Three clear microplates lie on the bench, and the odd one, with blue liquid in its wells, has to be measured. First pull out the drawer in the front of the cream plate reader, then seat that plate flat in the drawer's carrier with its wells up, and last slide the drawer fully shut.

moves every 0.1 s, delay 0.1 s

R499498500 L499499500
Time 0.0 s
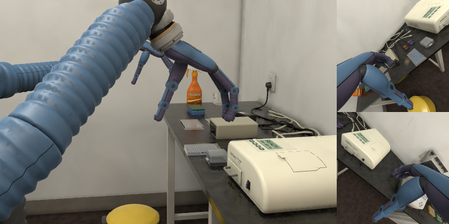C514 R512549444500600500599500514116t515473639i523611642m506611642r489611637e429564356 L486559611500600500401500486116t515527639i523389642m506389642r490388637e397561697

hold
L499498501r500512501
Lr499551491
R498498501 Li501500500r500573464
Lr502563437
Lr502530444
hold
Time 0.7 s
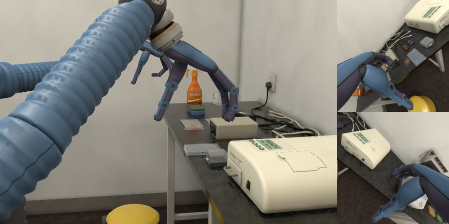C514 R512549444500600500599500514116t515473639i523611642m506611642r489611637e429564356 L486559611500600500401500486116t515527639i524389642m506389642r490462602e397561697

Lr501500491
hold
L500501496500500499500t500497501i500504500m500504500r500500499
L503503490500500497500t500493502i500507500m500507500
L508509480501500494500t500490502i500510500m500510500
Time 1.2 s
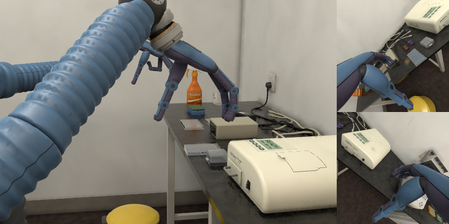C514 R512549444500600500599500514116t515473639i523611642m506611642r489611637e429564356 L486559610500600500401500486116t515527639i524390642m506390642r491469571e397561697

L513514469502499491500t500489502i500510500m500511500
L517518460502499489500t500490503i500511500m500511500
L519520454502500488500t500490502i500511500m500511500e531515478
R499498500 L520521453502500487500t500488501i500511500m500511500e532516475
L520522453502500486500t500489499i500511500m500511500e531518474
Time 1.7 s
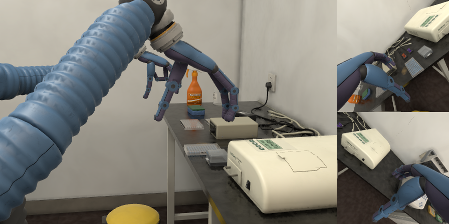C514 R512549444500600500599500514116t515473639i523611642m506611642r489611637e429564356 L495567593516599503402516485089t515511644i524407642m506407642r491469571e409566689

L520523454502500486500i500511500m500511500e531519472
L520522454502499487500i500511500m500511500e532520469
R499498502 L520522454502499487500i500511500m500511500e531521467
L520522454502500486500t500495498i500511500m500511500e529520464
L520523454502500486500t500495500i500511500m500511500e527521464
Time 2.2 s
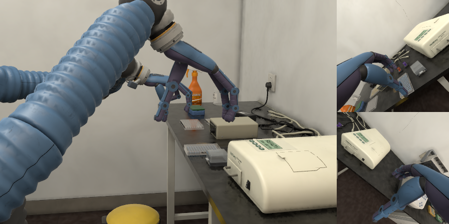C514 R512549444500600500599500514116t515473639i523611642m506611642r489611637e429564356 L508579568539592507409540485062t515502643i524424642m506424642r491469571e426575673

L520522454501500487500t500493501i500511500m500511500e526521462
L520523454501500487500t500491501i500511500m500511500e525521460
L521523454502499486500t500489501i500505500m500505500e524520459
L521523454502499486500t500488501i500504500m500504500e522520457
L521522454502500487500t500489501i500502500e520519456
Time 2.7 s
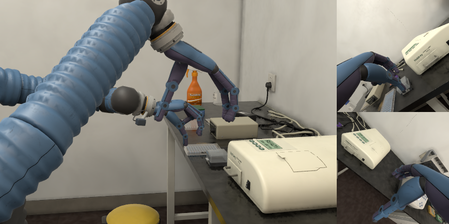C514 R512549444500600500599500514116t515473639i523611642m506611642r489611637e430564356 L521592543560579511422561487035t515490644i524441642m506440642r491469571e440585653

R498498501 L519522456502500487500t500489500e518518457
L518520459502500487500t500497500i499503499m500503499r500500499e516516458
L515516467501500490500t500487500i499507497m500507497r500499497e512513465
L510510477500500493500t499499500i500499500m501500500r500499500e508509475
L505505489500500496500i500498501m500498501r500500501
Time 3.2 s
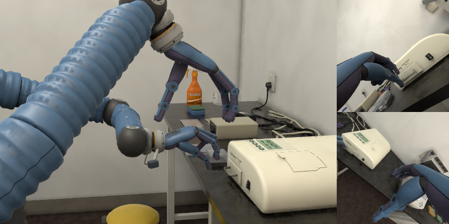C514 R512549444500600500599500514116t515473639i523611642m506611642r489611637e430564356 L532602521575564514437577489017t515477645i523445641m506445641r491469570e449593632

L501500497t500502500m500496502
hold
Lt500499500
hold
hold
L499498500
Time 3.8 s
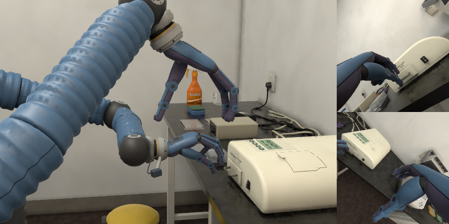C514 R512549444500600500599500514116t515473639i523611642m506611642r489611637e430564356 L534604518578562514439579489017t515475645i523443642m506443642r491469571e450594629

hold
L498497501
L498496502
hold
hold
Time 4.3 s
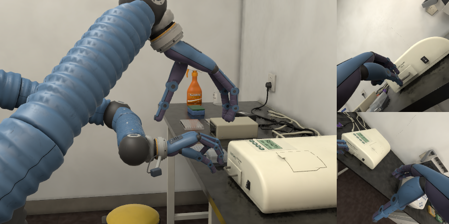C514 R512549444500600500599500514116t515473639i523611642m506611642r489611637e430564356 L533603518577562514439579489017t515475645i523443642m506443642r491469571e450594629

hold
L503501502
L508504504
L511507505
L512507506
L510506505
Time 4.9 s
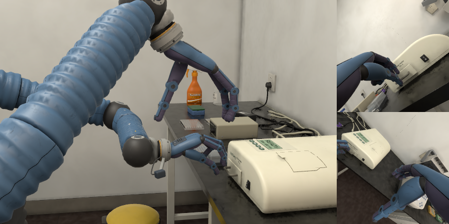C514 R512549444500600500599500514116t515473639i523611642m506611642r489611637e430564356 L536606519577562514439579489017t515475645i523443642m506443642r491469571e449595629

L508504503e501499498
L506503502e501499498
L505502502
L503502502
hold
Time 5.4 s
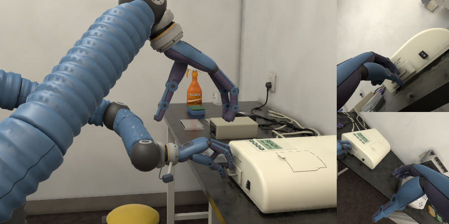C514 R512549444500600500599500514116t515473639i523611642m506611642r489611637e430564356 L541609520577562514439579489017t515475645i523443642m506443642r491469571e449595629

hold
Li500501500m500502500
L499498500t500496499i500505500m500505500
hold
Lt500496500i500505500m500505500
Lt500495500i500505500m500505500
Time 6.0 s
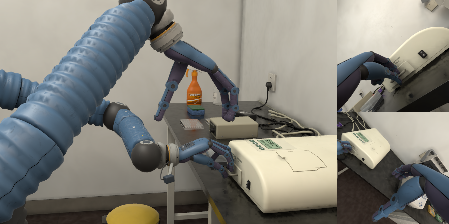C514 R512549444500600500599500514116t515473639i523611642m506611642r489611637e430564356 L542609520577562514439579489008t515471644i523447642m506447642r491469571e449596629

Lt500499500i500505500m500505500
Lt500496500i500502499m500502499
Lt501483499i498507496m500507495r500499497
Lt502469496i497512493m499512492r500500496
Lt503466495i497514493m499514492r500500496
Lt503466494i497515493m499515492r500499496
Lr500499496
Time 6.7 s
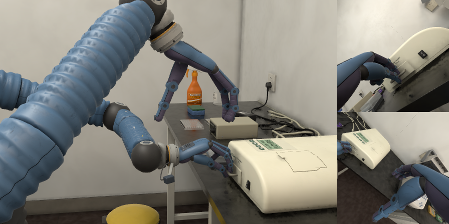C514 R512549444500600500599500514116t515473639i523611642m506611642r489611637e430564356 L542609520577562514439579489002t514467645i524450642m506450642r491468567e449596629

hold
L499497500r500499497
L497497500r500499497
L491497499
L483497497r500499497
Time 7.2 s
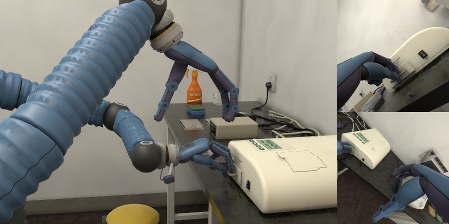C514 R512549444500600500599500514116t515473639i523611642m506611642r489611637e430564356 L541609520577562514439579489002t514467645i525450642m506450642r491466562e449596629

L471497495
L462497494
L457497493r500498499
L456497492
L456498492
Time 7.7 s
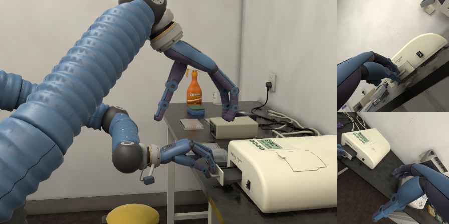C514 R512549444500600500599500514116t515473639i523611642m506611642r489611637e430564356 L527609517578562514440579489002t514467645i525450642m506450642r491465558e447601630

L458497492
L466497494
L475498496
L483497497
L488497498
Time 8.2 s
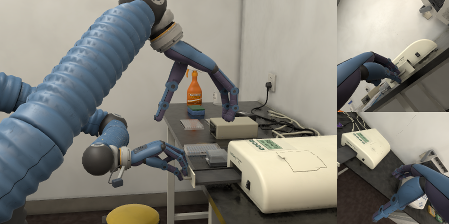C514 R512549444500600500599500514116t515473639i523611642m506611642r489611637e430564356 L508609514578561514440579489002t514467645i525450642m506450642r491464558e445607628

L493497499
hold
hold
L491493499t502475496i496511495m499512494e503496497
L484487498501501500500t501492499i499504498m500504498
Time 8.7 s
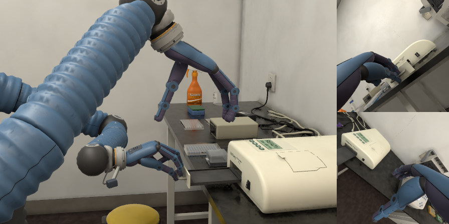C514 R512549444500600500599500514116t515473639i523611642m506611642r489611637e430564356 L506609514577562514439579489002t514467645i525450642m506450642r491464558e445608627

L476479499501502501500t500501500i500500499m500500499
L476475504502504502500t500508501i501495501m500495501r500501502
L482474514503509505500t500512501i501492501m500492501r500502506e497484523
L489476522505513507500t500513500i500490501m500490500r500502506e492477540
L493477527505514508500t501514500i500489500m500489500r500502507e487474548
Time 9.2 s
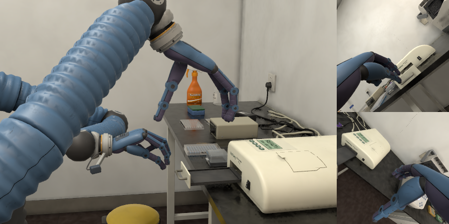C514 R512549444500600500599500514116t515473639i523611642m506611642r489611637e430564357 L496600515576564511436577496006t514468645i524448642m506447642r491465560e445603631

L495478528505515508500t500513500i499489500m500489500r500502506e483473549
L499480528506516508500t500513499i499489500m500489500r500502505e479474550
L502483528506516508500t500512499i500489500m500489500r500502503e476474549
L507486528505515508500t500512499i500489500m500489500r500501502e475471547
L510489528505515508500t500512499i500489500m500489500e473470544
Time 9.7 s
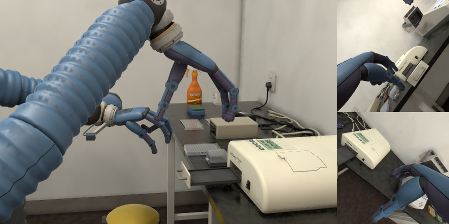C514 R512549444500600500599500514116t515473639i523611642m506611642r489611637e430564356 L494590528567574498428566523043t515489644i524430642m506430642r491468569e436588657

L514493528505516508500t500511498i500489500m500489500e472472541
L517495529505516508500t501511498i500489500m500489500
L520498530505516508500t500511499i500489500m500489500
L521496529506516508500t500510501i500489500m500489500
L520497529506515508500t500511500i500490500m500490500
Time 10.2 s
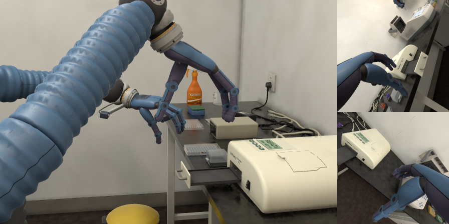C514 R512549444500600500599500514116t515473639i523611642m506611642r489611637e430564356 L501588542554583489430552549078t515506642i524413642m506412642r491469570e422573678

L520497528505515508500t500507499i500493500
L520497528505515508500t500504498e488466512
L521497529505515508500t500501499
L520497529505515508500
L520498529505515509500
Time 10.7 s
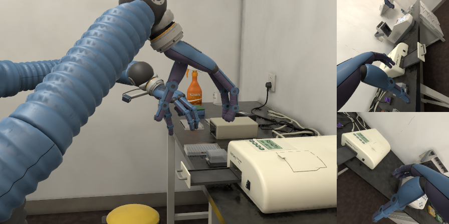C514 R512549444500600500599500514116t515473639i523611642m506611642r489611637e429564356 L512588557538591486441536572098t515516642i524402642m506403642r491469570e414555686

L520497528506516509500t500500499
L520497527506516508500t500500499
L519498527506516508500
L518501527506515508500
L517507527505516508500
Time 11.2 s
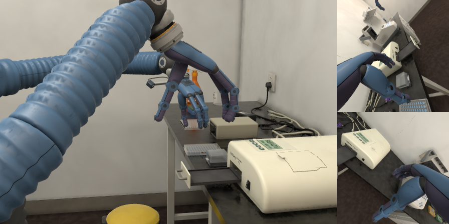C514 R512549444500600500599500514116t515473639i523611642m506611642r489611637e429564356 L522588572519597488460519590097t515515641i524402642m506403642r491469570e416551684

L516513529505515508500
L514519529506514507500e516509485
L512521528506513506500e516507485
L508517521504510505500e513506487
L504513514503506503500
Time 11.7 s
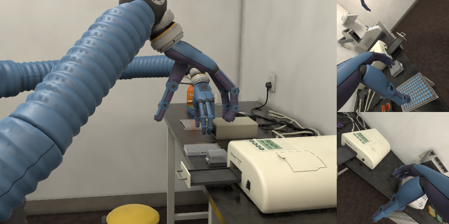C514 R512549444500600500599500514116t515473639i523611642m506611642r489611637e429564356 L530596587504600494484506598098t515515641i524402642m506402642r491469570e424556677

L502504506
hold
L499499501
hold
hold
hold
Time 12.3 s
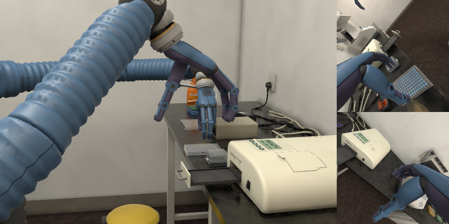C514 R512549444500600500599500514116t515473639i523611642m506611642r489611637e429563356 L531600590501600497489503599098t515515641i524402642m506402642r491469570e426557676

L499503500
L500509499499500500500
L500517499
L500520499
L499520500
L499516500e503507497
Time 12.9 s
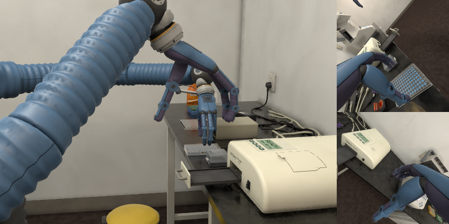C514 R512549444500600500599500514116t515473639i523611642m506611642r489611637e429564356 L532607590500600496489504599098t515515641i524402642m506402642r491469570e426561675

L499510501
L499505501500499500500
L499501501
hold
hold
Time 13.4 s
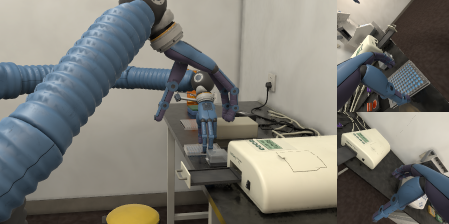C514 R512549444500600500599500514116t515473639i523611642m506611642r489611637e429564356 L532612590500600496488504599098t515515641i524402642m506402642r491469570e426563675

hold
hold
L499499501t500499501
L499500501
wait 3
L499502500t501500500i500503500m500503500
L499506500i500507500m500507500
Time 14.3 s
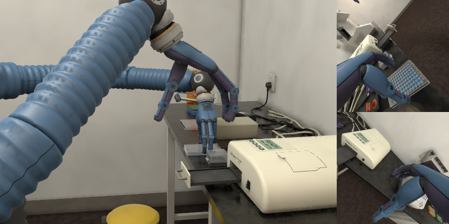C514 R512549444500600500599500514116t515473639i523611642m506611642r489611637e429564356 L532613590500600496488504599099t515516641i524402642m506402642r491469570e426563675

L499507500i500510500m500510500
L499504501i500511500m500511500
Lt499499500i500511500m500511500
L499499501i500511500m500511500
Li500511500m500511500
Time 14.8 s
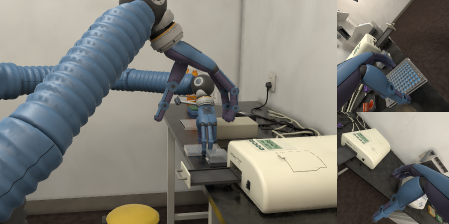C514 R512549444500600500599500514116t515473639i523611642m506611642r489611637e429564356 L532616590500600496488504599086t515517641i524416642m506416642r491469570e426565675

Li500511500m500511500
R499498501 L499499501t501488504i500500499m500501499
L499498501t501483506i499500499m500500498r500499497
Lm500500498r500500496
Lt501487504r500500496
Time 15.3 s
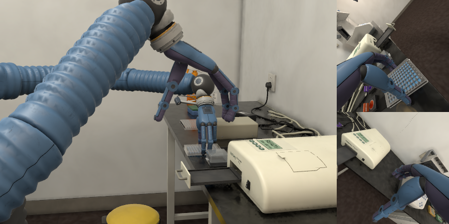C514 R512549444500600500599500514116t515473639i523611642m506611642r489611637e429564356 L532616590500600496488504599082t515518642i524420642m506420643r491468570e426564675

L498498500t500489503i500505499m500505499r500499496
L499497500
L499497501t500490503m500506499r500499496
L499496501
L499495501t501490503r500499497
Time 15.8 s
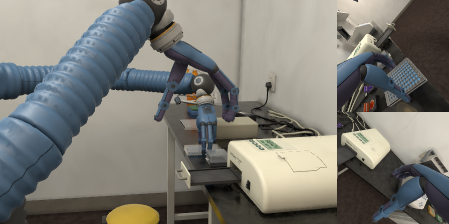C514 R512549444500600500599500514116t515473639i523611642m506611642r489611637e429564356 L532615590500600496488504599081t515515642i524419642m507419642r491467564e426564675

L499494501
L499492501
L499491500
L499493500
hold
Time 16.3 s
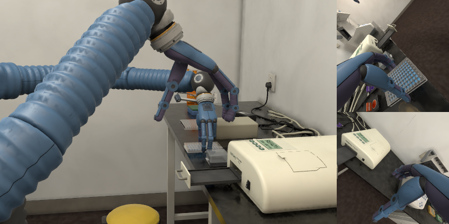C514 R512549444500600500599500514116t515473639i523611642m506611642r489611637e429564356 L532612590500600496488504599081t515515642i524419642m507419642r491466561e426563675

hold
L499492501
L498483499e505493496
L498470493e506486495
L499460485e508483492
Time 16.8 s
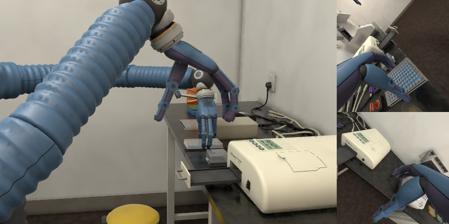C514 R512549444500600500599500514116t515473639i523611642m506611642r489611637e429564356 L532608589500600496488504599081t515515642i524419642m507419642r491466561e426562675

L498457475500499500500e512482488
L496459467501499500500e514481485
L491472458501499500500e514486484
L487484452501498500500e516492482
L484495449e515496482
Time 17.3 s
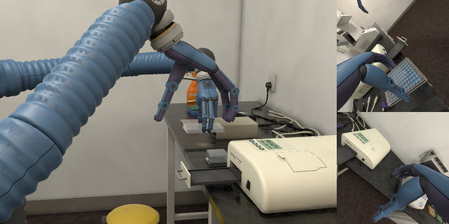C514 R512549444500600500599500514116t515473639i523611642m506611642r489611637e429564356 L530590572500600497486503599081t515515642i524419642m507419642r491466561e431552670

L483500448500499500500e516498481
L484501447500499500500e517497478
L485503448500499500500e518498476
L491500449500499500500e519496473
L497503452500499500500e522499468
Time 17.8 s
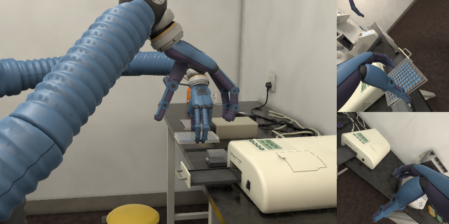C514 R512549444500600500599500514116t515473639i523611642m506611642r489611637e429563356 L522590544500600498484502599081t515515642i524419642m507419642r491466561e439548660

L506504455500499500500e523500464
L512502458
L513505463500499499500t500491503i499505500
L514509469
L512513479
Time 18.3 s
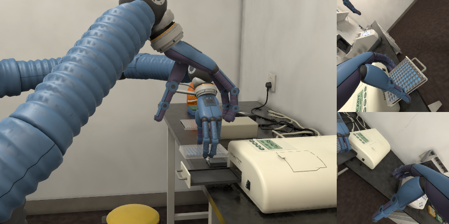C514 R512549444500600500599500514116t515473639i523611642m506611642r489611637e429563356 L527594521500600499482501598081t515515643i524419642m507419642r491466561e449547643

L509517490e508510484
L505517498
L503514501
L500507501
L499501500
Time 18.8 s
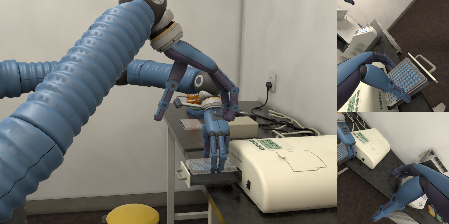C514 R512549444500600500599500514116t515473639i523611642m506611642r489611637e430563356 L531603517500600499482501598081t515515643i524419642m507419642r491466561e453552636

hold
hold
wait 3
L499497502
hold
hold
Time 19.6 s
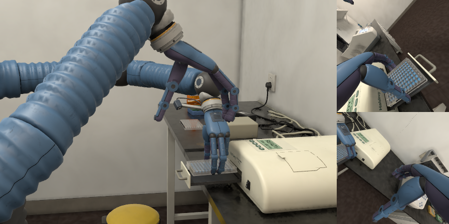C514 R512549444500600500599500514116t515473639i523611642m506611642r489611637e429563356 L531603517500600499482501598081t515515643i524419642m507419642r491466561e453552636

hold
L499499500
L500501500
L501502500
L501503500500499500500
L501502500
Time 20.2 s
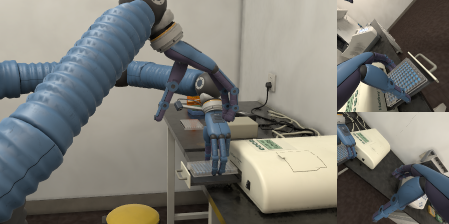C514 R512549444500600500599500514116t515473639i523611642m506611642r489611637e429563356 L532604517500600499482501598081t515515643i524419642m507419642r491466561e453553636

L500502501
L499502501
L499502501
L499502501
L499501501
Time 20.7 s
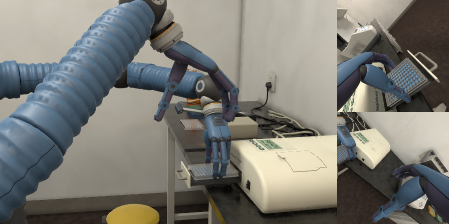C514 R512549444500600500599500514116t515473639i523611642m506611642r489611637e429563356 L532606517500600499481501598081t515515643i524419642m507419642r491466561e453554636

L499501501
L499501501
L499501500
hold
Lt500492502i500504500m499505499
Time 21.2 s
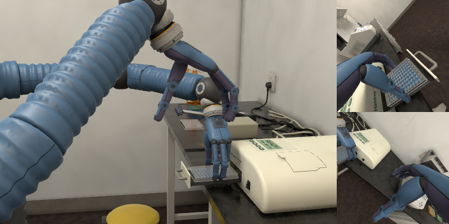C514 R512549444500600500599500514116t515473639i523611642m506611642r489611637e429563356 L532608516500600499481501598081t515515643i524419642m507419642r491466561e453555636

hold
hold
Lt500496502i500502500m500502500
Lt500500501i500499500m501500500
Lt500502500m501499500
Lt500500498m500499500
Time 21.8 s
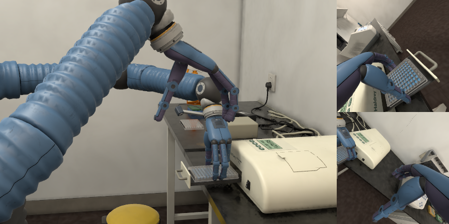C514 R512549444500600500599500514116t515473639i523611642m506611642r489611637e429563356 L532608516500600499481501598082t515516643i524420642m506419642r491466561e453555636

Lt500500498i500498500m500498500
Lt500500498i500497500
Lt500505499i500493500m500493500
Li500485500m500485500r500502505
Lt500507499i500481500m500476499r500502507
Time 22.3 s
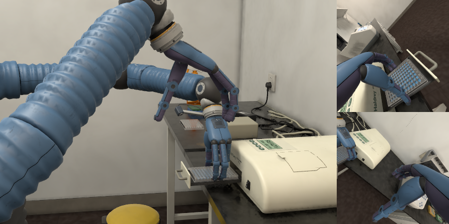C514 R512549444500600500599500514116t515473639i523611642m506611642r489611637e429563356 L532608516500600499481501598087t514519640i524416642m506417642r491466561e453555636

Lt501503500i500487500m500484500r500501507
Lt501500501m500494500r500501505
Lm500502500
Lt500498501
Lt500498501r500500501
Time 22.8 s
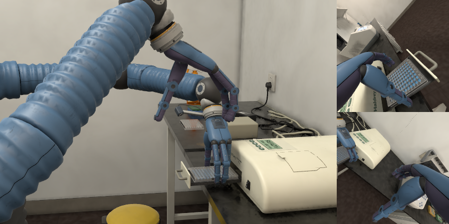C514 R512549444500600500599500514116t515473639i523611642m506611642r489611637e429563356 L532608516500600499481501598109t515522640i524399642m507397642r491469570e453555636

L499495501t500497501m500501500
L498490501
L496484501t500497500e501493498
L494479500e501489498
L493477499e501490497
